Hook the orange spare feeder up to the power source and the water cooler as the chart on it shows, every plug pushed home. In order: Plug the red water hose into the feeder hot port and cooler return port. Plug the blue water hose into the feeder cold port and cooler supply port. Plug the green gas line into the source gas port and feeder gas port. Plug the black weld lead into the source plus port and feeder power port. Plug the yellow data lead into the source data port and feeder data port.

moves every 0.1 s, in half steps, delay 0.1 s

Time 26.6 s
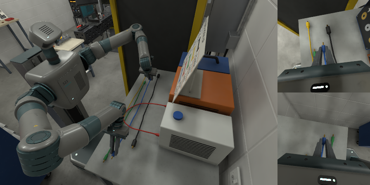C544 R459686324484589456405499533015e428593288 L518686479516589543593501463014e491607531

R458398536506470512500 L441396496504530515500e476430509
R455416547509462514500 L433414490502538517500e475432507
R461438553510460513500 L433436480500542517500e481450506
R471454556513458510500 L438454469495542516500e487468500
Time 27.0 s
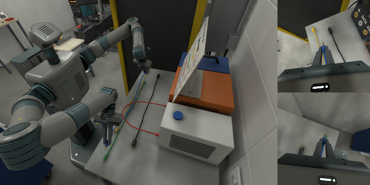C544 R452668331486590458401491513015e422582289 L508668478517590541583509445014e486596534

R483466557515458506500 L445466459494542515500
R493474560516458505500 L451472451492542514500
R503480560518458503500 L457478443488544513500
R511484558518458499500e507498508 L463482435484544511500
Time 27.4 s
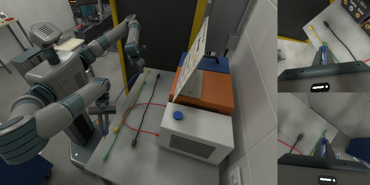C544 R450662341493593463402487486015e421577291 L498662471519593532565513425014e484591534

R520488560519458494500e506502505 L471488429483542510500
R530490560520458493500e508506503 L477490421481540508500
R540496560520460490500 L484494414478540506500
R549498559521462488500 L491498408475540504500
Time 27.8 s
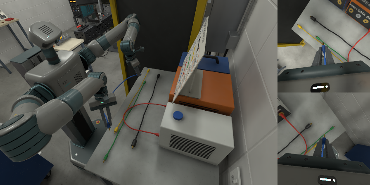C544 R454660352504596473409493459015e422577292 L494660458521596517542507409014e485589531

R557502560521462486500 L499502404473540503500
R563504559520462483500 L504504401473538500500
R571510558520462480500 L512508397471538499500
R579514554519464477500e516544489 L518514392471536496500
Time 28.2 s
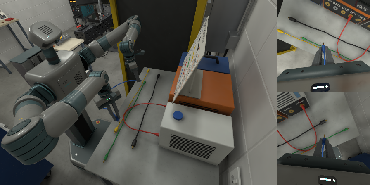C544 R465661363518598488421507439015e425582292 L494661441521598497518493402014e488591527

R587522550519466474500e516550489 L528520389469536495500
R595526546519466472500e517558490 L536528387468534489500
R603538539515468469500e520570487 L549538390468532486500
R610546529511470468500e521578488 L560546393469530485500
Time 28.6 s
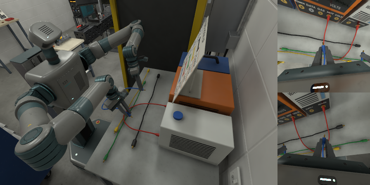C544 R481665372533594504439525425015e429590291 L500665421522594474496475403014e493597523

R614558517508474469500e522584491 L571558401473526483500
R615566503505478469500e517586490 L580564412476522479500
R610568492501482471500e516582495 L586568424480518480500
R604568485499486474500e516576499 L587568437484514481500
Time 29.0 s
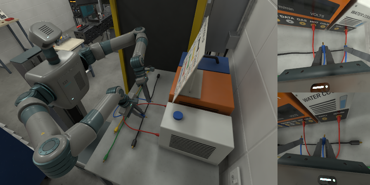C544 R502676375548587515457538418015e433604290 L513676403525586456477461411014e498608518

R590558480500490480500e512562501 L579560451489508484500
R574548478500494487500 L569548464491504488500
R554532481499498492500 L553532475496502492500
R536520485 L538520486
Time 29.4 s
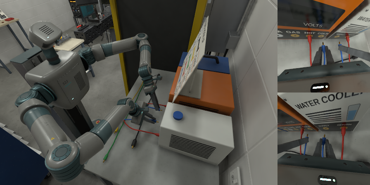C544 R518687372555581518467542415015e435615290 L527686394529581449468458415014e501618513

R519508492500500497500 L520508493
hold
L500500500
hold
hold
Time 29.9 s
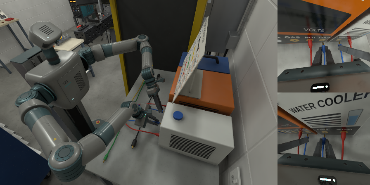C544 R522688371557580518468542415015e436617290 L531688393531580449468458415014e502621511

hold
hold
hold
R499498502 L499498502
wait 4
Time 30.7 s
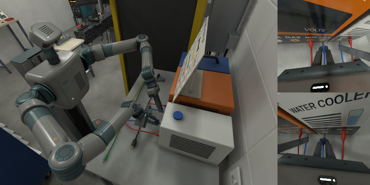C544 R522688371557580518468542415015e436617290 L531688393531580449468458415014e501621511

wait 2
R502498497 L502498497
R506498495 L506500495499500502500
R510498493 L510500493
R515498494 L515498494
R518498493 L516496492
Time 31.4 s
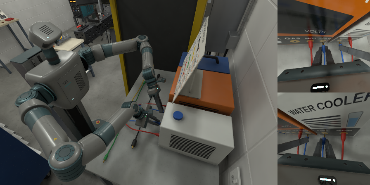C544 R524688370557580518468542415015e436617290 L532689392530580449468458415014e502621510

R519496492 L519496492
R524498488 L524498491
R531498485 L530498487
R536500485 L535498486
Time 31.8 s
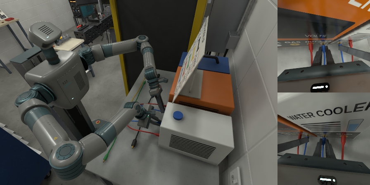C544 R526688369556581519468542415015e437617291 L535688391529581449468458415014e502621509

R538500483 L536498485
R536500485 L536500485
R527498487 L527498490
R516498492 L515498494
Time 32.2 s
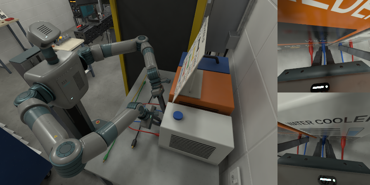C544 R529688369554582519468541415015e438618293 L537688390527582449468458415014e503621506

R502498497 L504498498
R496498499 L494498501e497494510
R489498502 L489498504e496494512
R489498502e498498499 L489498504e498498506
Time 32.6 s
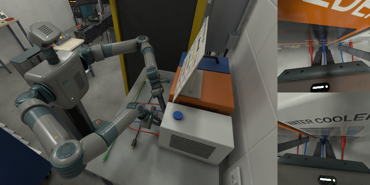C544 R529688369555581519468542415015e438618292 L537688390528581449468458415014e503621507

hold
hold
hold
hold
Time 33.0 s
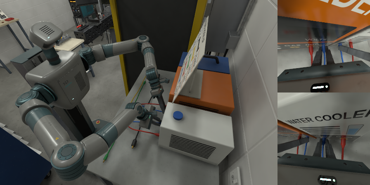C544 R529688369557580519468542415015e437617291 L537688390530580448468457415014e503621508

R494496501500500500500 L494496501500500500500 B500500500
hold
hold
hold
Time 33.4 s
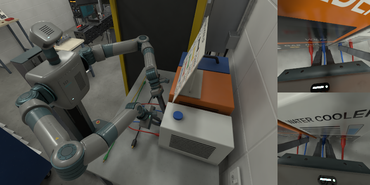C544 R529688369557580518468542415015e437617291 L537688390530580448468457415014e503621508

R497496500 L497498500
hold
hold
hold
R497498500
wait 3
R497498500500500500514 L497498500500500500514
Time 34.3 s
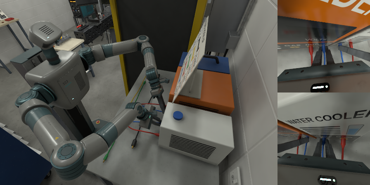C544 R529688369557580518468542415015e437617292 L537688390530580448468457415014e503621508

hold
hold
R498498499
R497496498 L497496500
R485486496 L490484510
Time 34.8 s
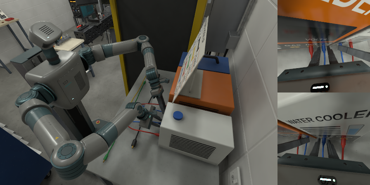C544 R529688369557580518468542415029e437617292 L537688391530580448468457415028e503621508

R469470495 L479470522501498498500
R450452490499504502500 L469452539503496500500
R435440484498508506500 L459440552506492502500
R419438478496518509500 L451438566509482504500
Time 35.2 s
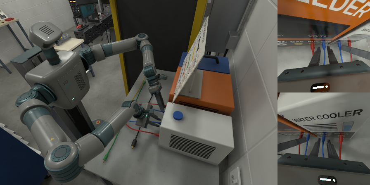C544 R523683367556581517467541415029e435614289 L534683395531581449469458415028e501619512

R405444477494526515500 L443444577515472506500e482448534
R402456474491534518500 L441458583518466509500e484448521
R403468473490538520500 L444468583520462510500e488452509
R410478470490540520500 L450478580520460510500e492462504
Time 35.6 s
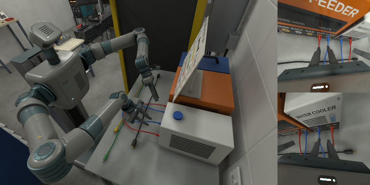C544 R507673363551586505450535421029e430605286 L524674409535585462486465408028e498610519

R417484468491540518500 L456482577518460509500e493464500
R421486466491540518500 L461486576518460506500
R422490464492540517500e498462513 L464490575518460506500
R424492461491540516500 L467492575518458506500
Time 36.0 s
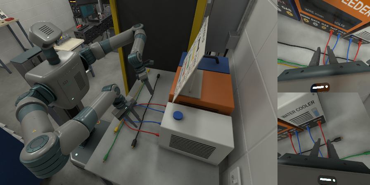C544 R492671357541590490429525434029e429597288 L516671423538590480511474404028e496604520

R427494461491542516500 L470494575517458508500
R431496459492542514500 L472496574515458506500
R432496457492542514500 L476496577516458505500
R433498456490542513500 L477498575515458504500
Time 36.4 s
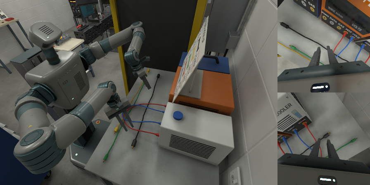C544 R479670350529593476413515454029e428591289 L511670436538593499536484408028e495600521

R435498454492542511500 L478500573515458504500
R435502454492542511500 L480502574513456502500e494490508
R436502452491542508500 L482502574513456502500
R437506451491542508500 L482504574512458501500
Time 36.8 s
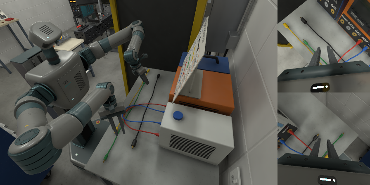C544 R468670342515593466403507478029e426589289 L508670450534593516559492420028e493598523

R439508452491542508500e486496489 L484508575512458501500
R439512452491542508500 L485512574513458500500
R441514451492542507500 L486514572513458500500
R443522450491542506500 L486522572511458498500e490496517
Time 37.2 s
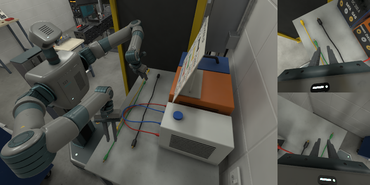C544 R457672333501591459400502504029e423588286 L505672463527591530578497438028e492599526

R444528451491540506500 L488528570508460499500e486494519
R451536456492536504500 L490534560508464499500e491502518
R459540465495530504500 L493540550506470499500e496520515
R473538475496520502500 L497538535504478498500
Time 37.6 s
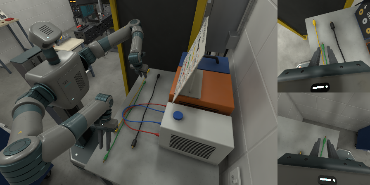C544 R448677325488589456404500528029e420592282 L504678475519589541591500459028e489599530

R485534484497512500500 L497534520503488500500
R493520492 L498520509
R495508496500502500500 L498508503500498500500
hold
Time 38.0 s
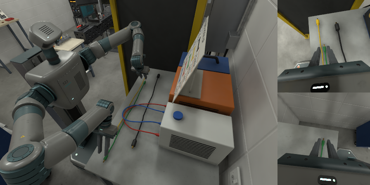C544 R446683322484588456406500535029e419596280 L504684479516589544594500466028e489602532

R497500500
hold
hold
R499504502 L503500510
R499510502 L508504523500500500496
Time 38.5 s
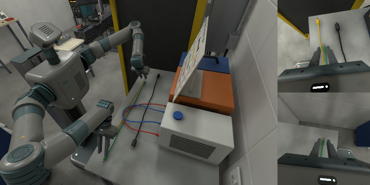C544 R446683322483588456406500535029e419596280 L504684479516589544594500466028e489603532

R498518503 L515508541
R498522503 L519514552
R498528503 L521526553
R499530502 L518540546501502498500
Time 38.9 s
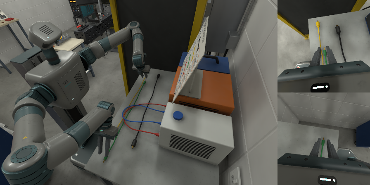C544 R446686322483588456406500535029e421598280 L506685485515589543594500466024e486605538

R499532502 L511554528e495524514
R500532500 L503562510501502498497
R498532499 L493550480
R498532499e509516502 L483528455
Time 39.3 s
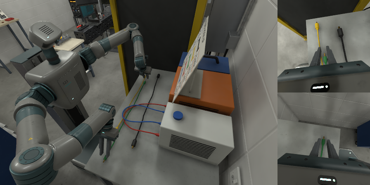C544 R446692323483588456406500535029e422602281 L509694491516588544594500465021e484610542

R498526499 L478510446
R497522500 L477502448
R497516500 L481502461
R497512500 L486502472
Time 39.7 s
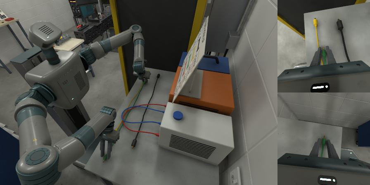C544 R446697322483588456406500535029e424605281 L506698483517588545594500465021e490611533

L492502484
hold
hold
R498498499501500498472 L497502498498498499479
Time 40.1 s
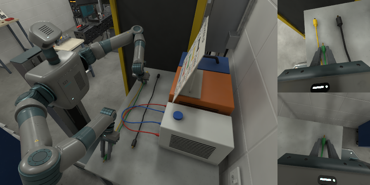C544 R446699322483588456406500535029e424606281 L505698480516588545594500465021e492611530

hold
hold
hold
hold
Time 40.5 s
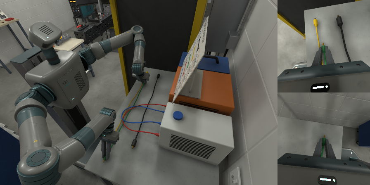C544 R446699322484589456406500535015e424606281 L505698480516588545594500466014e492611530

hold
R499480502 L498486499
R499458502499498502500 L498468499497500500500
R498430503500496503500 L500440500499502502500e488466509
R498408506500494503500 L500418500500506503500e486452509
R499390514504488505500 L503400500504510505500
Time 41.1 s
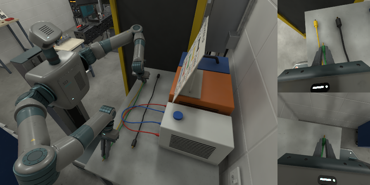C544 R446693323484588456406500534015e423602281 L505693480516589544594500465014e491608531

R499384524504480511500 L507392500504516508500
R503396540508470513500e500434527 L511400498504524511500
R507416555508462513500 L517414498503532512500
R510438567510458513500 L520436497502536514500
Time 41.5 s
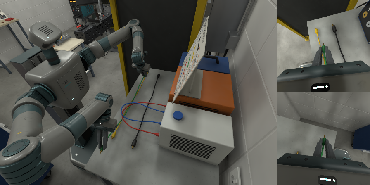C544 R446673327485589457403494523015e420590283 L506675479516589543590505456014e487599533

R514454578512458511500 L521450496502536514500
R518466586513458510500 L521462496500536513500
R524474592514458505500 L522468494499538512500
R530480600516458502500e547488555 L522474494496538509500
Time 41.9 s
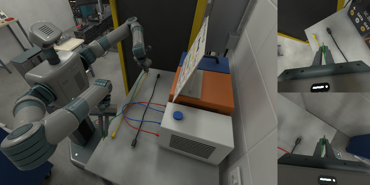C544 R449664340489591459401487496015e425584291 L510666479518590540577513437014e485595535

R536484606516458499500e549490559 L524480495496538509500
R545486611517458498500e550496560 L524482495494538508500
R553490614516458495500e553506562 L525486493492538507500
R561496615518458493500e553512562 L528488493491538506500
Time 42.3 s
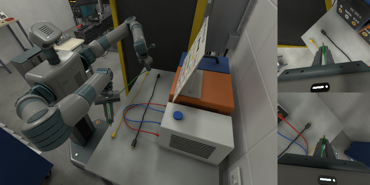C544 R456661359499594466406487469015e434581302 L515662478521592533559515420014e483596538

R566500616516460492500e552516564 L528490493491538506500
R573502614517462490500e549522561 L528494493490538503500
R579504611517464488500e546526559 L528496493490538503500
R583508606515466486500e543528557 L528500493489538502500
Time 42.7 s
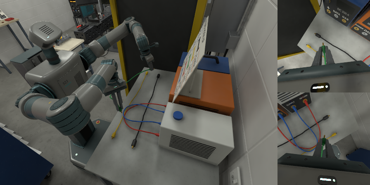C544 R468660380510597476417495445015e444583314 L520660477524595522537512408014e480598543

R587510604515466484500e540530557 L529502491489538502500
R592514598513468482500e539536554 L532506491488538499500
R597518594513468482500e536540552 L533510492487538498500
R602524588512470481500e535544551 L534516491488538496500
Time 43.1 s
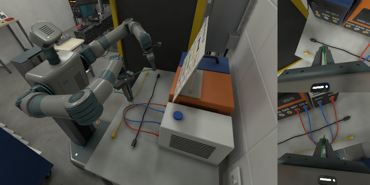C544 R484662400521597488430506429015e452588325 L526661476527596509514506401014e477601548

R605530580510472480500e531546548 L538522489486538495500
R609538568507474478500 L545530486486536492500
R613544556506474475500 L552540484486534489500
R613554542505476476500 L560554480486532485500
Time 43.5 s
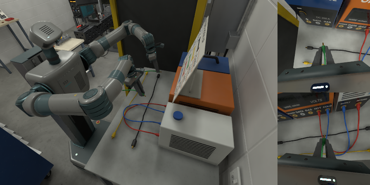C544 R503668415533595498445517418015e458596335 L533666474530595495490498401014e474607552

R614560527502480477500 L568566476488530483500e503528502
R612564511499484477500 L572572474489524482500
R606564499498488479500 L573570472492518481500
R591556488500492483500 L565560473492512484500
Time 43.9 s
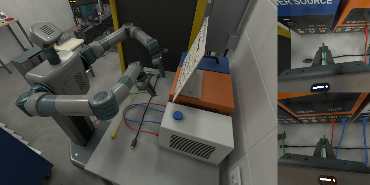C544 R523678422544590505460524412015e462606340 L546677470535592481471492405014e474612553

R578544483500494487500 L555546476494508488500
R556532482 L542530481496504492500
R536520485 L529516484
R518510489500500497500 L514506491
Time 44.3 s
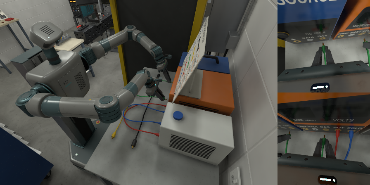C544 R538687420551586506466527410015e463614342 L557687466541588476464491407014e478616550

hold
hold
hold
L498498499
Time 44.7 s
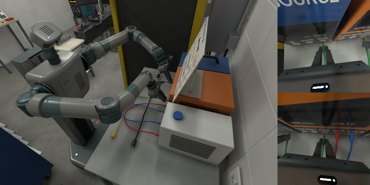C544 R541689419552585506466527410015e463616342 L559688465542587475465491407014e479616548

hold
hold
R497496498
L497496498
R497496498
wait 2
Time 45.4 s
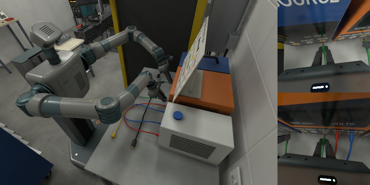C544 R541689419552585506466527410015e463616342 L559688465542588475465491407014e479616548

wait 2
R502496497 L500496497
R508494493 L504494498500498500500
R512496491500500497500 L508494496
R514496491 L512496494
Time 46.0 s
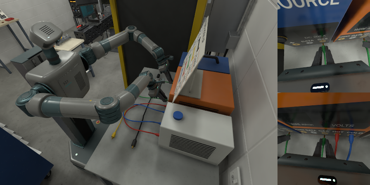C544 R542688418552585506466527410015e463616342 L560688465542588476465491407014e480616548

R517498490 L516496492
R520496490 L520496490
R524498488 L523496489
R531498485 L530498487
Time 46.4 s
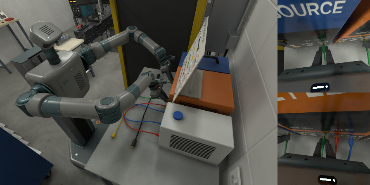C544 R545688417552585506467527410015e463616343 L562687464541588476465490407014e481616546

R534498485 L534498485
R538498483 L536498485
R536500485 L536498485
R527498487 L526496489e506496492
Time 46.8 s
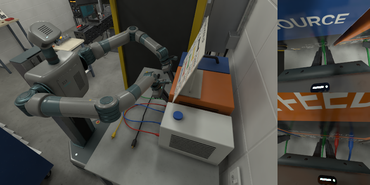C544 R547688416550586506466526410015e464618344 L565687463539589477466491407015e484616542

R516498492 L515496494e498498503
R505498496 L501496498e488500516
R496498499 L492496501e484504521
R490498500 L486496502e486504519
